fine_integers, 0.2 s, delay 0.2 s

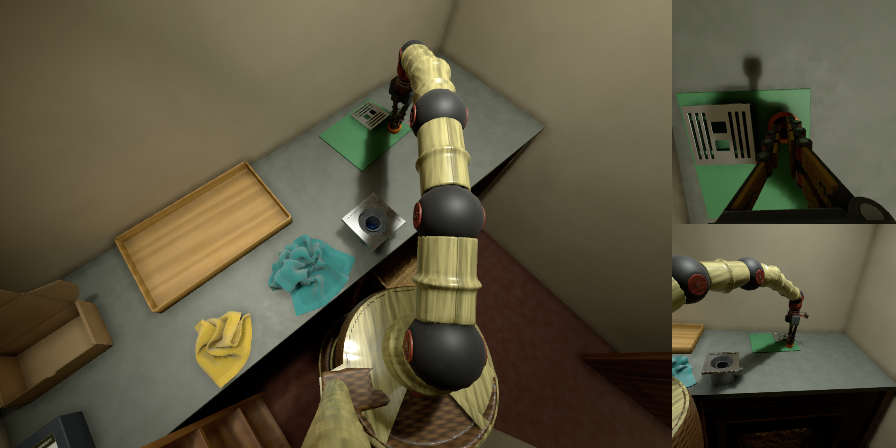R 857 -138 55, 1 0 -100, -78 -63 -1, 9. Base. Head -6 65. Camera 43 183 927, 41 -4 -91, -11 -99 0
85705,-13793,5459,-28298,13519,-96,912,0,0,0,-1053,11334

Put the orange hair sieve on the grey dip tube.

85702,-13826,8940,-28295,13517,-115,698,2,7,0,-1055,11332
